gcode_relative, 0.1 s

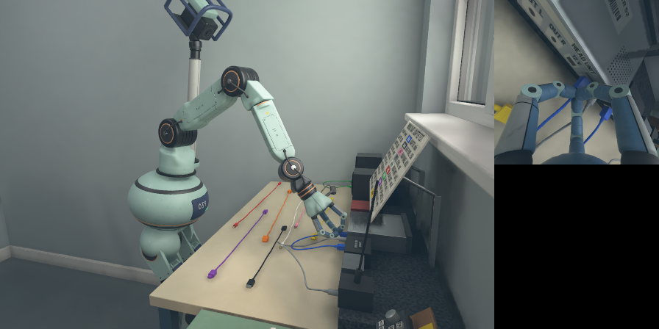R 635 -185 45, 63 -7 -77, 27 -92 30, 1, tips 0 -9 133, 5 3 130, -8 5 133. Base. Camera 693 -1205 487, -32 92 -21, 95 33 -3

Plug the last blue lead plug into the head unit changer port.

G91 G1 X-1.0 Y0.3 Z0.2 A0.0 B0.0 C0.0 S10.7
M100 (thumb) 0.0 -5.0 1.0
M100 (index) 4.1 3.0 2.0
M100 (middle) -3.9 3.0 2.0
M100 (base) 0.5 0.0 0.0
